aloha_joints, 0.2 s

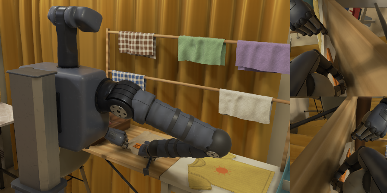R joints 34 68 -86 128 -24 -29 18, 407 -178 12, 75 -9 -66, 12 99 0, 0, tips 16 41 122, 16 55 124, 7 45 63, -10 43 56, -22 42 51. L joints 76 31 -125 116 -20 -38 37, 448 -2 13, 74 -11 -66, 14 99 0, 0, tips 15 -40 123, 16 -54 124, 7 -45 63, -10 -43 56, -22 -42 51. Torso joints 702. Base. Camera -715 -689 680, 86 43 -28, 46 -89 4
[1.318, 0.549, -2.183, 2.025, -0.341, -0.665, 0.648, 0.00, 0.015, -0.040, 0.123, 0.016, -0.054, 0.124, 0.007, -0.045, 0.063, -0.010, -0.043, 0.056, -0.022, -0.042, 0.051, 0.585, 1.189, -1.501, 2.235, -0.426, -0.507, 0.308, 0.00, 0.016, 0.041, 0.122, 0.016, 0.055, 0.124, 0.007, 0.045, 0.063, -0.010, 0.043, 0.056, -0.022, 0.042, 0.051, 0.702, 0.000, 0.000, 0.000]

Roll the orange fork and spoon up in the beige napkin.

[1.359, 0.542, -2.198, 2.039, -0.279, -0.646, 0.656, 0.00, 0.016, -0.043, 0.122, 0.017, -0.052, 0.123, 0.007, -0.045, 0.063, -0.010, -0.044, 0.056, -0.021, -0.041, 0.051, 0.643, 1.202, -1.534, 2.254, -0.310, -0.504, 0.258, 0.00, 0.016, 0.045, 0.121, 0.017, 0.051, 0.123, 0.007, 0.045, 0.063, -0.010, 0.042, 0.056, -0.021, 0.041, 0.052, 0.702, 0.000, 0.000, 0.000]
